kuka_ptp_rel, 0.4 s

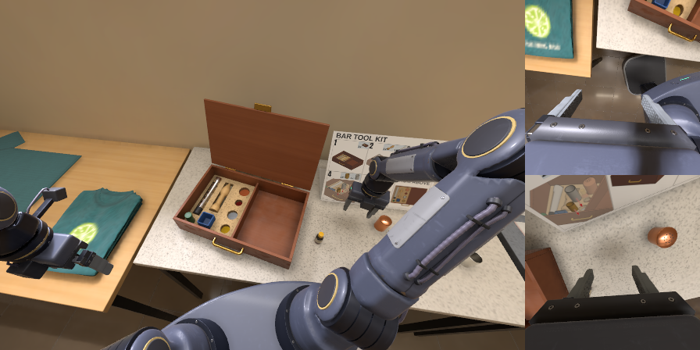R joints 38 19 -1 113 -24 39 16, 329 -439 118, 0 1 -100, -59 -80 -1, 70. L joints 7 -15 -5 119 -22 73 -25, 271 330 301, 0 0 -100, -34 -94 0, 110. Torso joints 576. Base. Head -14 50. Camera 46 -19 766, 62 -15 -77, -24 -97 0

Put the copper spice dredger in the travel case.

R: PTP_REL {A1 14.04, A2 4.09, A3 2.03, A4 -11.48, A5 4.95, A6 3.48, A7 -17.09}
L: PTP_REL {A1 -0.01, A2 -0.02, A3 0.00, A4 -0.06, A5 0.01, A6 0.08, A7 -0.02}
